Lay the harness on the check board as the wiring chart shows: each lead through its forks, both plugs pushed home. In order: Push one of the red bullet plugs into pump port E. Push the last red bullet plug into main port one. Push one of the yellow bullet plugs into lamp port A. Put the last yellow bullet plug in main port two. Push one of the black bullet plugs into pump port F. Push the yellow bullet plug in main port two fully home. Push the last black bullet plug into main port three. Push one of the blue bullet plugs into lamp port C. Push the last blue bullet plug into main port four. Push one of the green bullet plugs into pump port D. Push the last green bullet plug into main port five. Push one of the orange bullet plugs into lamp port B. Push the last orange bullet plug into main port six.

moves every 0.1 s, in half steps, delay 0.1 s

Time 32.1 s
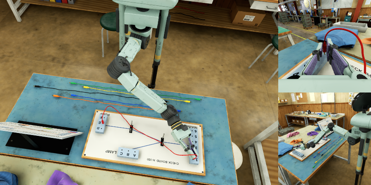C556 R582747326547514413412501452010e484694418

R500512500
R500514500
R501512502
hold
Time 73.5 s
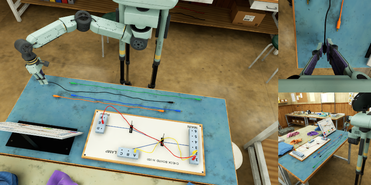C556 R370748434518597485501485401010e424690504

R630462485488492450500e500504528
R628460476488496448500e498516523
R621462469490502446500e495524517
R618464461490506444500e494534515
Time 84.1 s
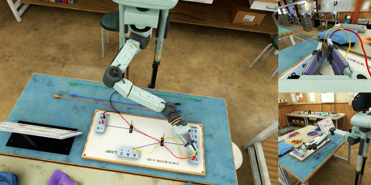C556 R583748333547510412412500453010e475714419

R502524499
R502528499
R503532500
hold
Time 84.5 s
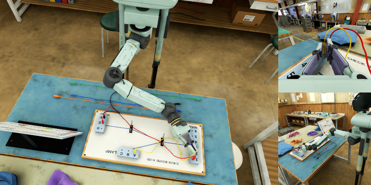C556 R583749333547507412412499453010e475717419

hold
hold
R503534500
R503536500
R502534499
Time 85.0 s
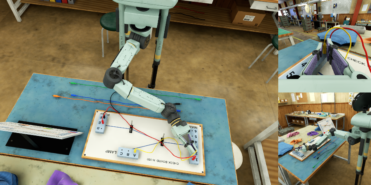C556 R583750333547507412412499453010e475718419

hold
hold
R502512499e502480499
R503496500
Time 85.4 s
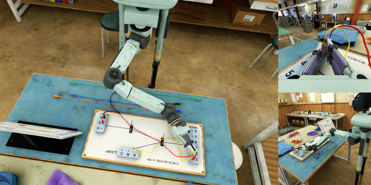C556 R583750333547508412412500453010e475717419

R503494500
R503494500
hold
hold
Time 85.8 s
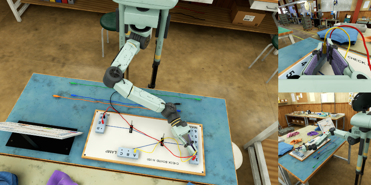C556 R583750333547510412412500453010e475715418

R501494502499500498510
R501494502499500498506
hold
hold
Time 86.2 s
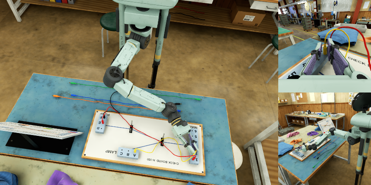C556 R584749333547510412412500453016e475714418

R496494508502500499500
R492478525503500495500
R483452539506502485500
R473424543509504472500
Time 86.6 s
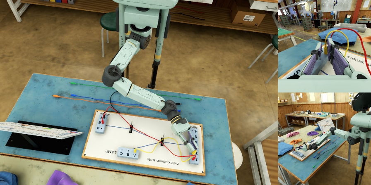C556 R583746337547510412412503453016e473713419

R464406545516508466500
R461402547525510464500
R463416553538514467500e464430532
R471446557548516474500
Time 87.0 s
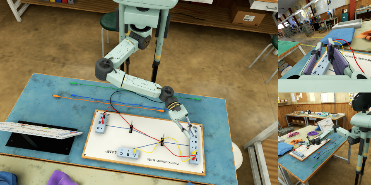C556 R575727347544512411413531461016e463707425

R481472562556520477500
R489494563556524480500
R493506565557530482500
R494514566554532484500
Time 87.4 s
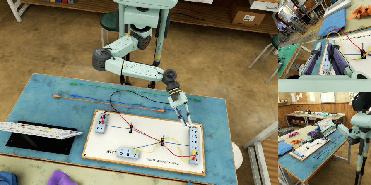C556 R571722361533543416417556497016e462691429

R497518569554534484500
R498522571554538487500e539478484
R500524570552540488534e543478483
R501524571551542490500
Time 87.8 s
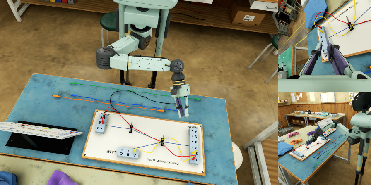C556 R570727376519570431428558539016e469687427

R501524571551542490500
R501526571549542491500
R504526572548544489500
R505524573548546492500e535506482
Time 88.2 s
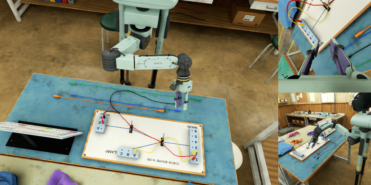C556 R570732391508589455450543576044e476688423

R507522572548546492500e531506485
R508522571546546493500e527512486
R508524563543544496500e521522485
R508526555539538497500e516522487
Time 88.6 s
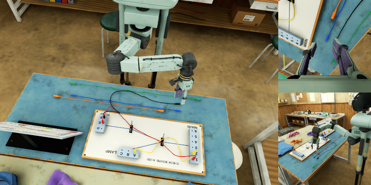C556 R572736406502599484480516597050e481690420

R508528545532530498500
R507534531522520498500
R503532516512512498500
R501522504
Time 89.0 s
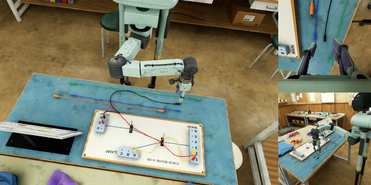C556 R573742412502600499496501600050e483694418

R500510500500500500500
R499506498
hold
hold
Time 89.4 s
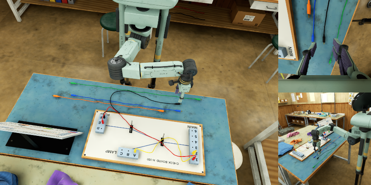C556 R573744413502600500497500600050e482696418

hold
R496528498501500494469
R492556499500500490500e470538504
R487572500501502489500e459548507
R490568500501502489500e465546508
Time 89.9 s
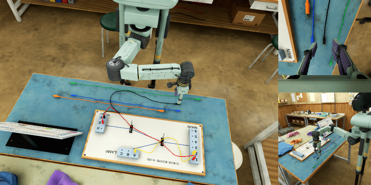C556 R572750412506600500497500600042e479700418

R494556499e478534505
R497540500
R500520500
hold
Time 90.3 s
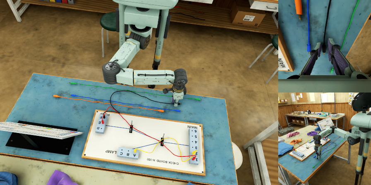C556 R571762412510599501497500600019e474707419

R500504500500500500481
hold
hold
R500502497499500498500
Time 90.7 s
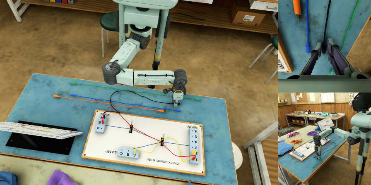C556 R571763413510599501497500600012e474708419

hold
hold
hold
hold
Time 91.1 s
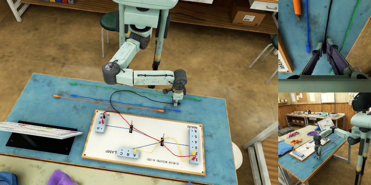C556 R571763412511599501497500600011e474708419

hold
R500502500
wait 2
R492476496500494500500
R477454490500486497500
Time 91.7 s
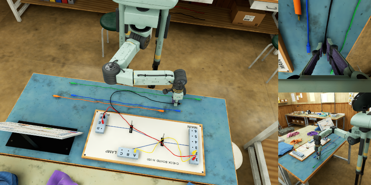C556 R570762412511599500497500600010e474707419

R441450475500480497500
R405460459502474496500e420504544
R382468449502472496500e407510557
R373470446500472497500e413514561
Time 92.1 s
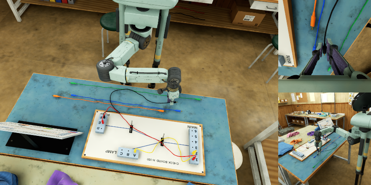C556 R559754407513599502484500599010e464707425

R372470447502476499500e430508557
R371468445500484500500e437504556
R373466448498502504500e451494550
R375464447498516507500e456460554
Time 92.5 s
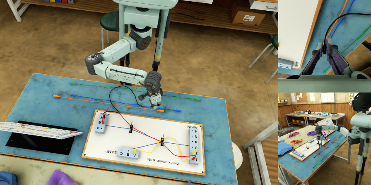C556 R532747396515599505467500595010e448709437

R394468442499520508500e475446539
R416470432498516507500e494450518
R451480424498512504500
R473488416498510504500
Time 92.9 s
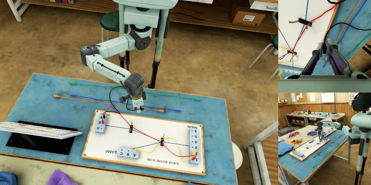C556 R510740384512599503478500598010e442701445

R494498420498508504500
R508508427498510507500e544492456
R529532453498512510500e539496463
R551550477497514513500e538504464
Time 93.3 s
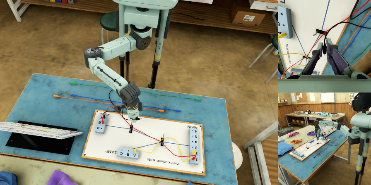C556 R506739368509600502485499599010e449699437

R566548483497516513500e544506462
R568528476498518510500e554498459
R573500459499522506500e570490453
R572474446498524501500e582480452
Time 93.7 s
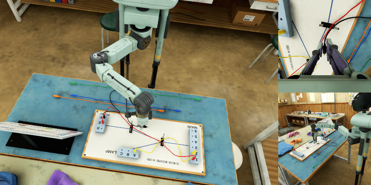C556 R518747362501600501496499600010e459700429

R574462442498522501500
R578466447498514501500
R582480464497498500500
R586490482497482500500e574492476
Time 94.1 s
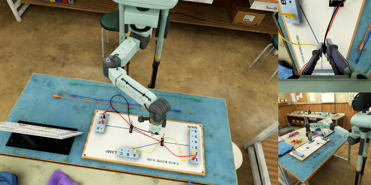C556 R533741351500600501511499599010e477696420

R585498493497472500500
R581504496499470498500
R566532496500470500500
R550556498500470500500
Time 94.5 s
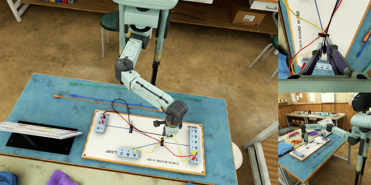C556 R553741348500600500491500600010e495697414

R546562506499474498500e518530491
R553548514496480498500e515520493
R571516525487488497500e510502500
R586488530477494493500e506492501
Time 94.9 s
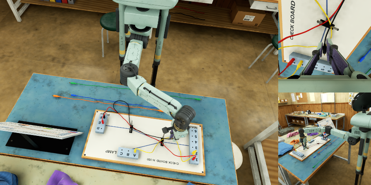C556 R562752350500600499475501597010e498702413

R601474529464490488500e498494501
R614478523457484486500
R628486512455480485500
R632490501456480487500e546500496
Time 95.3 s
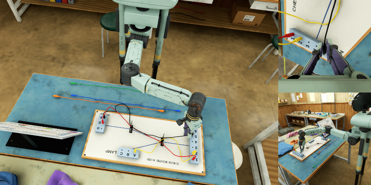C556 R586748356509596473467529590010e502701413

R637492494454482488500e564496497
R629490491454482491500e568498499
R580488487453478499500e532490502
R526486484448472509500
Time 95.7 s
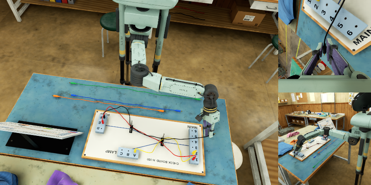C556 R613746354521581446459557571010e514700412

R462484482448470519500
R421484482452468526500
R405484482453468531500e403464517
R401484483451470532500e404464524
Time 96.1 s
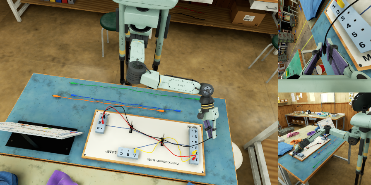C556 R607743351525563426440570540010e504696413

R402484484451470532500e403468530
R404486483452470533500
R422488483454470535500
R446492484452470536500
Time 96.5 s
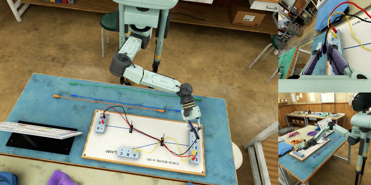C556 R587740348530541414420560500010e483689419

R479496484452472539500
R503500482454474542500
R517500483459478538500e512510493
R517502486465482533500e509512492
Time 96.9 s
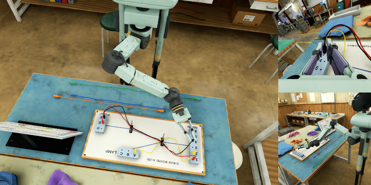C556 R581739344541519411410524464010e478689421

R511510491473486524500e509512492
R508516494480490519500e509512492
R505516496489494512500
R502514499
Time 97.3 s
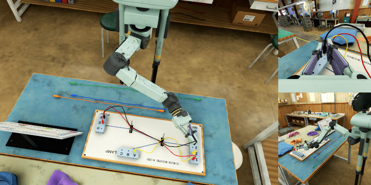C556 R584741342547511412412501453010e479691420

R500508500
hold
hold
hold
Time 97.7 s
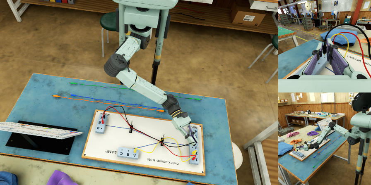C556 R584743342547511412412500453010e480692420

R499508498
R500516497
R500518497
R500514500
R498512501
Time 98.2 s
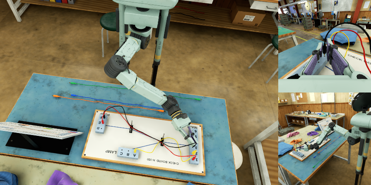C556 R584746342547511412412500453010e480695419

R500512500
R500514500
R500518500
R500524500
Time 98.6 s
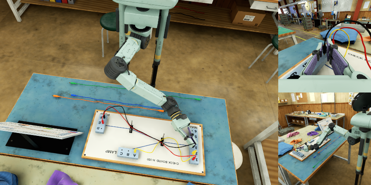C556 R584747342547510412412500453011e480696419

R500526500
R500528500
R500532500
hold
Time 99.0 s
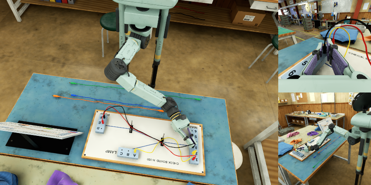C556 R584749342547509412412500453011e480699418

R500524500
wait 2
R500508500
R500496500
R500494500
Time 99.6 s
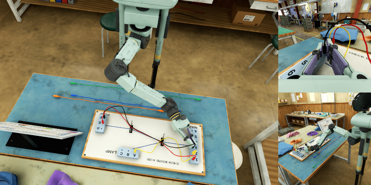C556 R584749342547509412412500453010e480699418

hold
hold
R500498500
hold
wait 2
